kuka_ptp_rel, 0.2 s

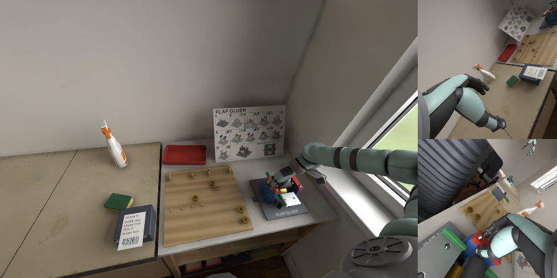R joints 25 91 -55 89 158 -60 -90, 349 -445 826, 3 2 -100, 20 98 3, 19, tips 13 22 105, 17 54 105, 3 54 105. L joints -14 87 43 123 128 -89 26, 358 379 1119, 0 0 -100, -87 50 0, 64, tips 13 -1 104, 17 -78 106, 3 -77 105. Torso joints 267. Base. Head -22 36. Camera 125 -33 1403, 69 -30 -66, -37 -93 4

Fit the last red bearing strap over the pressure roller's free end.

R: GRIP(25.7)
R: SET_thumb({thumb_x 0.0, thumb_y -3.0, thumb_z 0.0})
R: SET_index({index_x 0.0, index_y 4.2, index_z 0.1})
R: SET_middle({middle_x 0.1, middle_y 4.0, middle_z 0.1})
